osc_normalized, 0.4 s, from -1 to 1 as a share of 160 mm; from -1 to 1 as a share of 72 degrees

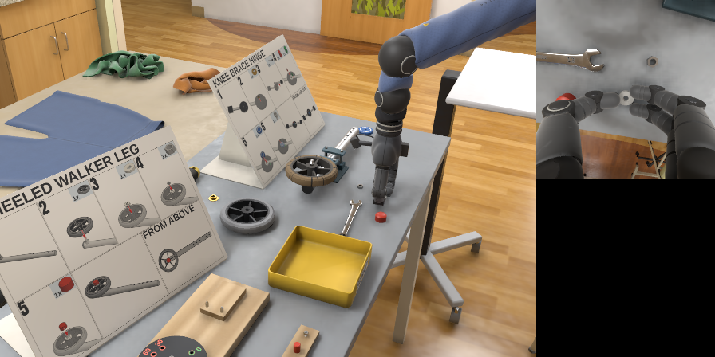R 658 -358 824, -1 0 -100, 37 -93 -1, 13, tips 0 -20 159, 15 15 160, -15 17 160. Base. Camera 115 740 1585, 55 -66 -51, -77 -64 1

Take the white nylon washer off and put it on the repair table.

[0.003, 0.001, 0.003, 0.000, 0.000, 0.000, 0.80, 0.000, -0.047, 0.019, 0.000, 0.040, 0.013, 0.000, 0.036, 0.016, 0.000, 0.000, 0.000]
